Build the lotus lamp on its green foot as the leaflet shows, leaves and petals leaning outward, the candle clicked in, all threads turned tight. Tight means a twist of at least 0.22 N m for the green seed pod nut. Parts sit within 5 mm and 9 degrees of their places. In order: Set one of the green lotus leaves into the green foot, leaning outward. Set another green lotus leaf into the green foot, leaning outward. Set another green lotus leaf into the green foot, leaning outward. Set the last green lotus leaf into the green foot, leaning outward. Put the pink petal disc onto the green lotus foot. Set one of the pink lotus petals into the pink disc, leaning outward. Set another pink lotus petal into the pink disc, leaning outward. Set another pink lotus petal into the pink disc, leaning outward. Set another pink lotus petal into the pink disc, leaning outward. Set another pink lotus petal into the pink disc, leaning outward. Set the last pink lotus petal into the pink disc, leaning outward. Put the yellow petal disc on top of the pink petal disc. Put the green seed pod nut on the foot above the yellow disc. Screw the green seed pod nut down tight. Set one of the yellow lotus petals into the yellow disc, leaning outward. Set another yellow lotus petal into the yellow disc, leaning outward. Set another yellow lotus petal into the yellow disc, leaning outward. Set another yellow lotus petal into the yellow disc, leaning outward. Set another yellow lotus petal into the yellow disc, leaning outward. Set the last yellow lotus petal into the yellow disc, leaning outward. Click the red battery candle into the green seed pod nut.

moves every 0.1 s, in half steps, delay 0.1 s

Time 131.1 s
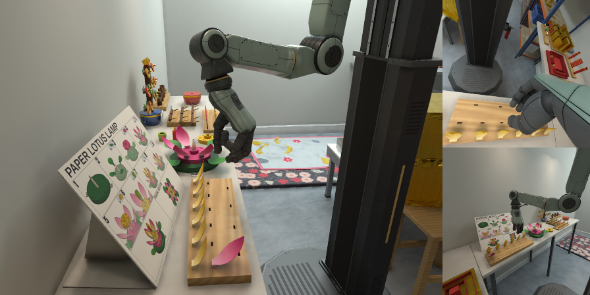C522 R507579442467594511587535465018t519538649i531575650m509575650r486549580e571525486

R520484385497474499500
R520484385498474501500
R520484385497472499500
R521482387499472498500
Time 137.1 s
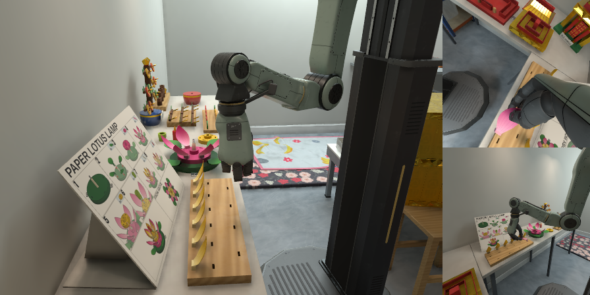C522 R517591445508584554494554416000t519547649i531563650m508563650r486552568e575550487

R479492602511590508500
R480492603510590506500
R480494603510590506500
R478494604511590508500
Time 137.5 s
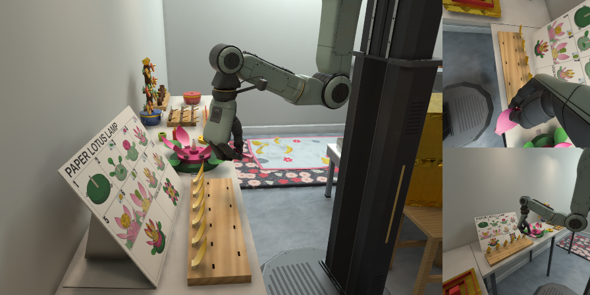C522 R514589467539582541440557444000t519547649i531563650m508563650r486552568e583550492

R477494605511590508500
R479494606511590508500
R479494606509588509500
R479494606509588509500
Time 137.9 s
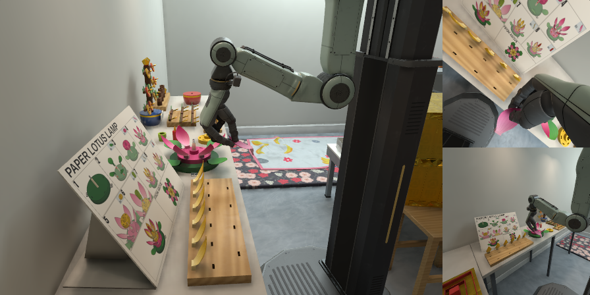C522 R511587489554583512416555499000t519547649i531563650m508563650r486552568e585550492

R477496605511590508500
R477498605511590508500
R476498604510590510500
R475498602510590510500
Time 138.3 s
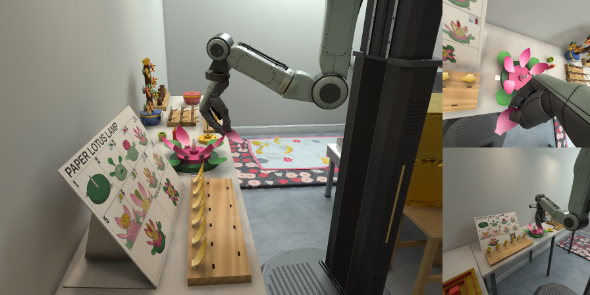C522 R506587511546587480433549557000t519547649i531563650m508563650r486552568e582550491

R473498598512588510500
R470500597513588511500
R468502594513588511500
R467504590513588511500
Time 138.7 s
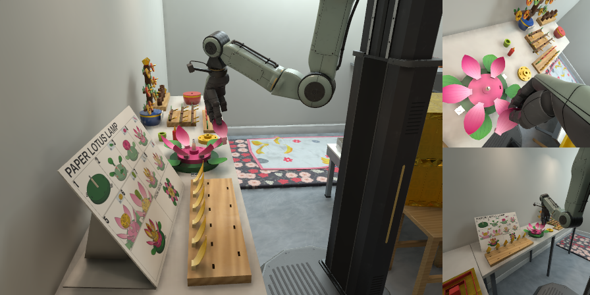C522 R499587532518591463482540590000t519547649i531563650m508563650r486552568e574550494

R466508581512582510500
R467516570511572508500
R474530550510550506500
R486540528509528504500
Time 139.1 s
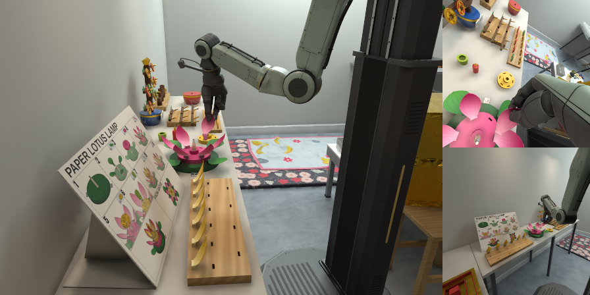C522 R491589549490594468533534588000t519547649i531563650m508563650r486552568e565549500

R494536510505512502500
R496524502
R497512499
R500504500
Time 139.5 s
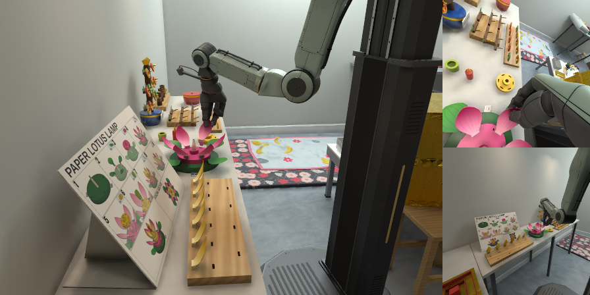C522 R489596551487595471540532586000t519547649i531563650m508563650r486552568e564548501

hold
hold
hold
R496504497501502497500
R494508497502504495500
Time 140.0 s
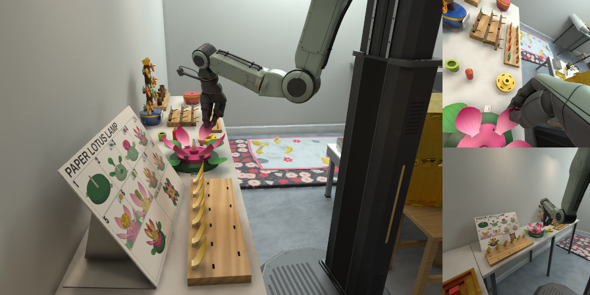C522 R490596551487595471540532586000t519547649i531563650m508563650r486552568e564548501

R499508498
R504508498
R501508502
R495506503
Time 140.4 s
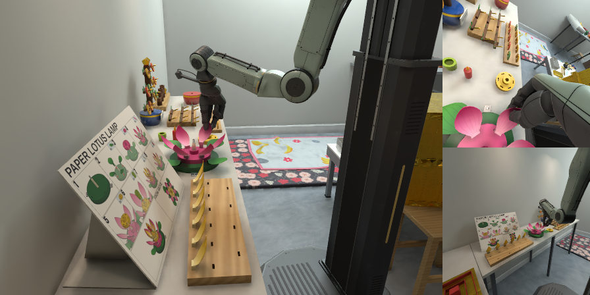C522 R489598551489595472542530585000t519547649i531563650m508563650r486552568e563548501

R496508500t500508497m500497499
R499512494
R503510494
hold
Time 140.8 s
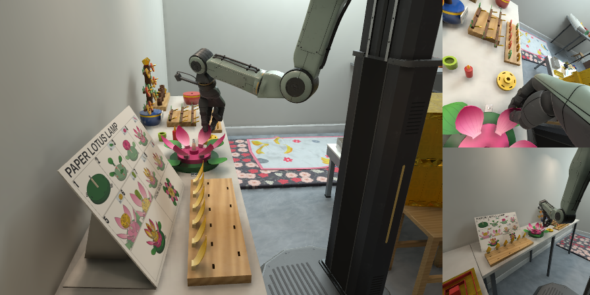C522 R489601550489595472542530585000t519547648i531563650m508563650r486552568e563548501

hold
hold
hold
R496508502t500504499i499498499m500498499
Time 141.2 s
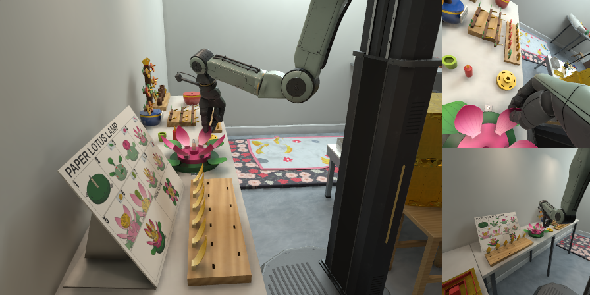C522 R489601550488595472542530585000t519547648i531563650m508563650r486552568e563548500

R495514503t500499500i500499500m500499500
Ri500501500m500501500
Rt500499500
Ri500502500m500502500
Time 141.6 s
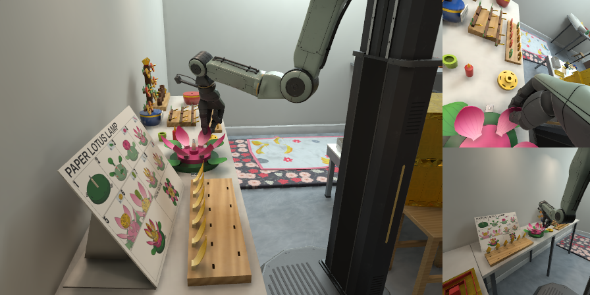C522 R488603551488595472542530585000t519546649i531563650m508564650r486552568e563548501

Rt500499500i500502500m500502500
R500498500t500495500i500505500m500505500r500500501
Rt500491500i500509500m500509500r500498505
R500494500t501489500i500512500m500511500r500497508
